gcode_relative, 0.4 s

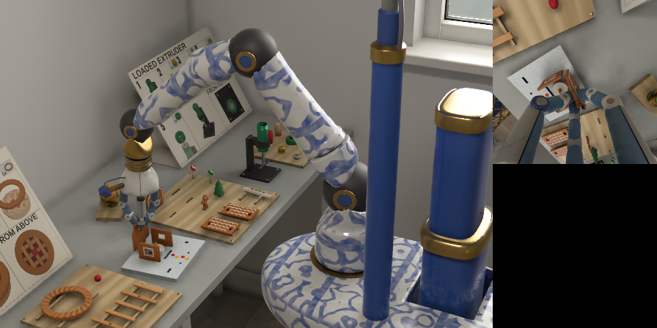R 535 86 81, 8 -1 -100, 62 -78 6, 2, tips 0 -7 146, 11 6 147, -6 3 146. Base. Camera -475 1357 1085, 44 -76 -48, -88 -48 -4

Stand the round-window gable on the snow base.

G91 G1 X-2.0 Y0.3 Z-1.3 A0.0 B0.5 C0.0 S0.0
